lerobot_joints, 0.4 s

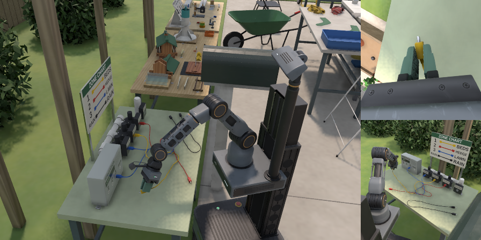R joints -14 33 93 21 28 -12, 616 170 913, 41 27 -87, 22 -96 -20, 13. Torso joints 439. Base. Camera 755 1289 2061, -22 -80 -56, -97 25 2
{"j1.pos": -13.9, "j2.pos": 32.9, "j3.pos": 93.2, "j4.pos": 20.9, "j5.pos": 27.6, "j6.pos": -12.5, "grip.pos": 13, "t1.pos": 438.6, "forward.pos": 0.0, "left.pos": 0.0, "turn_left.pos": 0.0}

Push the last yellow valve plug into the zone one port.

{"j1.pos": -14.8, "j2.pos": 38.5, "j3.pos": 85.2, "j4.pos": 11.4, "j5.pos": 25.5, "j6.pos": 14.4, "grip.pos": 0, "t1.pos": 438.6, "forward.pos": 0.0, "left.pos": 0.0, "turn_left.pos": 0.0}
